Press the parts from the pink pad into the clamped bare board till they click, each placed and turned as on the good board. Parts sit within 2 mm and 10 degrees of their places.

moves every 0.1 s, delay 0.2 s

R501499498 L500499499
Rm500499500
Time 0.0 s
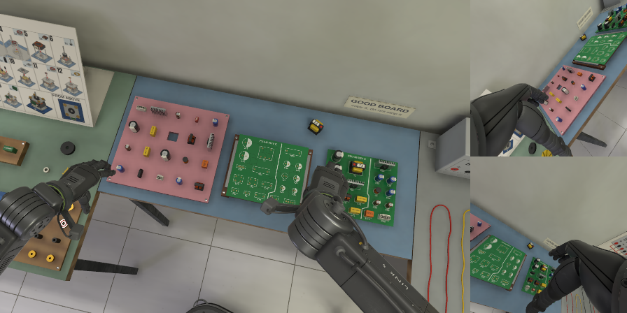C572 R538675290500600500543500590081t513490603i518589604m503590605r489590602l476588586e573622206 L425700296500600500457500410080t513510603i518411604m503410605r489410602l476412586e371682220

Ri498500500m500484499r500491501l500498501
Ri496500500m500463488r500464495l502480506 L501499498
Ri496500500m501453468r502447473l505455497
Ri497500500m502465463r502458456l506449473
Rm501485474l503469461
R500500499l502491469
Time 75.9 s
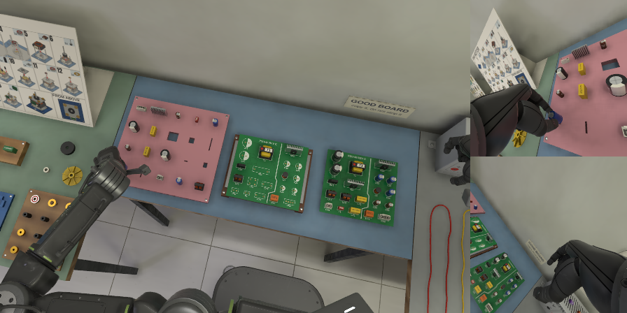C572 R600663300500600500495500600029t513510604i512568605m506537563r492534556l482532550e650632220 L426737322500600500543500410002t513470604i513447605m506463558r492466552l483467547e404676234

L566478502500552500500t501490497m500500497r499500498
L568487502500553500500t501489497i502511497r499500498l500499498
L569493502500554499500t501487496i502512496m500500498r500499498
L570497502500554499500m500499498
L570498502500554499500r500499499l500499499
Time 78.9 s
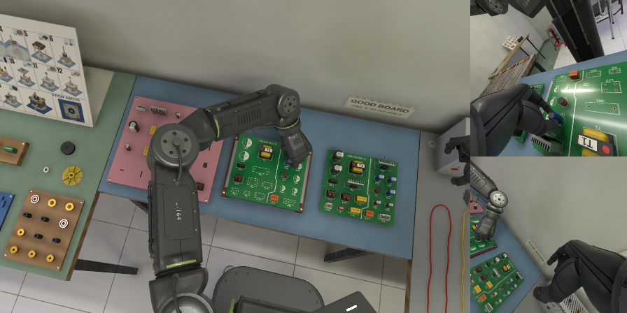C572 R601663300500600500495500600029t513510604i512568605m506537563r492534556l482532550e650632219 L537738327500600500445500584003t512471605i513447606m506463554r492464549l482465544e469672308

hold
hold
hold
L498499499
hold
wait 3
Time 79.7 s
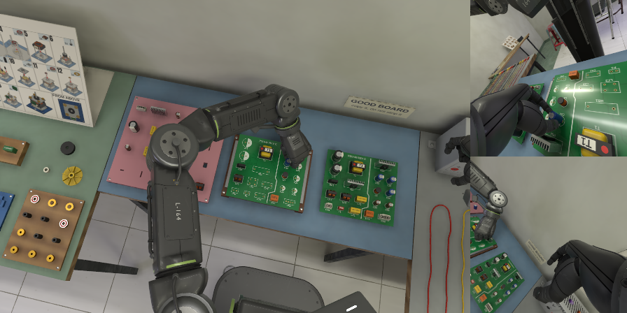C572 R601663300500600500495500600029t513510604i512568605m506537563r492534556l482532550e650632219 L537738327500600500445500583004t512471605i513447605m506463555r492464549l482465544e469672308

L499500500500501500500
L499501500500502499500
L500502500
L500503500
L500504500
L499504499
hold
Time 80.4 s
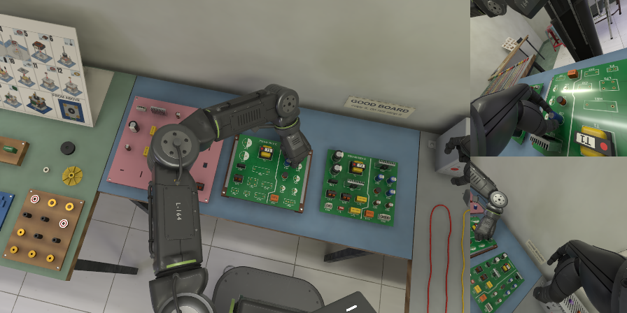C572 R601663300500600500495500600029t513510604i512568605m506537563r492534556l482532550e650632219 L537739327500600500446500584004t512471605i513447605m506463555r492464549l482465544e469673308

hold
Lt502493498r500501501l501501501
Lt502492497i501507498l501500500
Lt502491497i501508498m500500499r500500499
Lt501490497i501510497m500500498l500499499
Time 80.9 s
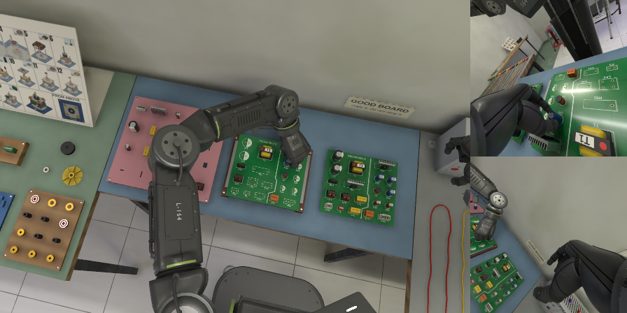C572 R601663300500600500495500600029t513510604i512568605m506537563r492534556l482532550e650632219 L537740327500600500446500584003t512471605i513447605m506463555r492465549l482466545e470673308

Lt502487496i502514496
L499501499t503479491i504521491
L499502499t504475489i505524489l500500499
L499505499i505524488r499499499
L499506499i505524489
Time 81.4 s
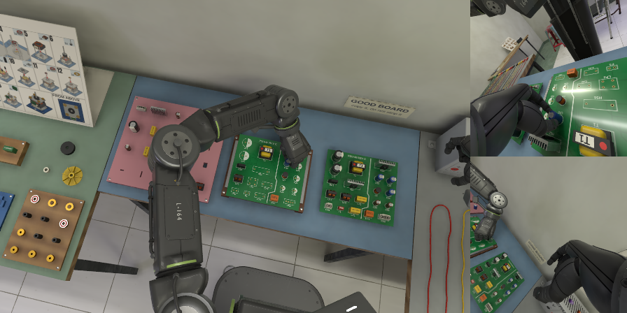C572 R601663300500600500495500600029t513510604i512568605m506537563r492534556l482532550e650632219 L537740327500600500446500584002t513470604i513448605m506463554r492465548l482465544e470673308

L499508499t503475488
L499510499m500499499
hold
hold
hold
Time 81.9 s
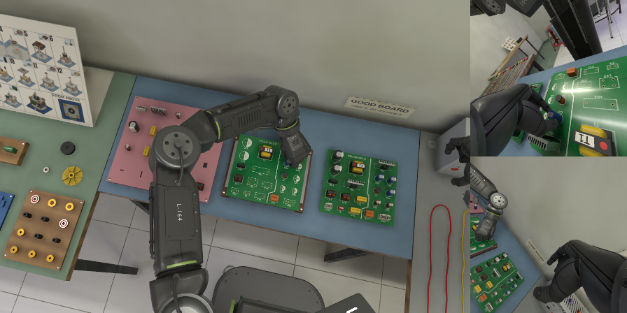C572 R601663300500600500495500600029t513510604i512568605m506537563r492534556l482532550e650632219 L537741327501600500446500584002t512470604i513449605m506462553r491464547l482465543e470674308

L498503499t502481493i503518493
L498499499t501493498i501506498
L498493499t500501500i500499500e501493501
L498488499t500499500i500501500
L497480498t500500499i500501500
L494473498500499500500t500501500i500500499
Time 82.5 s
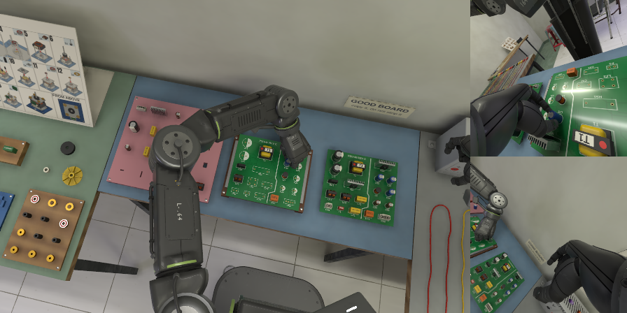C572 R601663300500600500495500600029t513510604i512568605m506537563r492534556l482532550e650632219 L537740327500600500446500584005t512471604i513447605m506462553r491464547l482465543e470674308

L481475496500495500500t500504500i500497500
L465481495500491500500t500507500i500495500m500501504r500501503l500501501
L444490492500486501500t501507500m500502506r500500503l500502504e442488483
L426495491500481500500i500498500m500502506r500502505l500501503e428491474
L414497489499478500500m499500505r500500503e420493463
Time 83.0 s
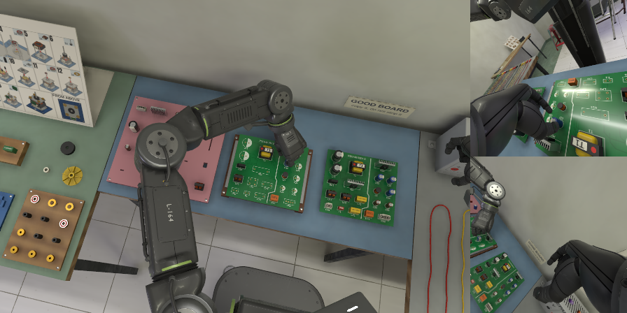C572 R601663300500600500495500600029t513510604i512568605m506537563r492534556l482532550e650632219 L531732326500600500442500581010t512476604i513443605m506463555r491464549l482466544e464669307

L408498487499476500500t500501501m499500504l501500501e418497453
L406499486499476500500m500500502r500500502l501500501e422501445
L406500486499476500500m500500502l500500501e429505440
L406501487499476500500l500500501e437507435
L406502487499476501500r500500501l500500501e445509433
